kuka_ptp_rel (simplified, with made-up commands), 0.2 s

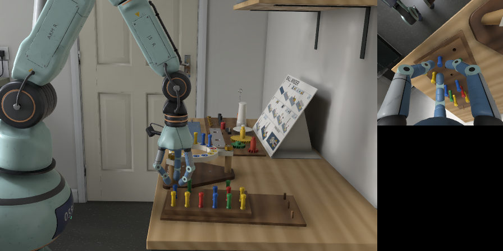R joints 0 13 129 0 29 -22, 343 0 81, 0 0 -100, 92 38 0, 25, tips 0 -21 146, 18 10 147, -18 10 147. Torso joints 243. Base. Camera 350 -990 485, 2 97 -25, 100 -2 2

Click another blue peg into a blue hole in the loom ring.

PTP_REL {A1 -0.20, A2 0.61, A3 0.34, A4 -0.70, A5 -1.34, A6 1.28}
GRIP(19.1)
SET_thumb({thumb_x 0.0, thumb_y 4.8, thumb_z 0.1})
SET_index({index_x -4.9, index_y -3.0, index_z 0.0})
SET_middle({middle_x 4.9, middle_y -2.9, middle_z 0.0})
